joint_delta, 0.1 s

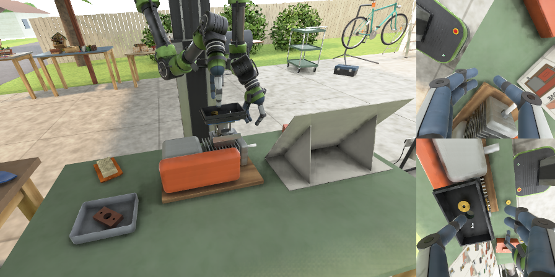R joints -31 18 108 -23 -92 -151, 540 2 274, 0 0 -100, -99 12 0, 67, tips 0 -43 146, 12 41 146, -12 41 147. L joints -14 -10 113 -28 -75 -134, 448 179 117, 0 0 -100, 85 52 0, 27, tips 0 23 146, 12 -22 146, -12 -21 146. Torso joints 672. Base. Camera 1223 -143 532, -85 13 -52, 18 98 -6

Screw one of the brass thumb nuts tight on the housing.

R524504493546530446480t500511500i500488500m500488500 L410514488463453576501t500500500i500500500m500500500
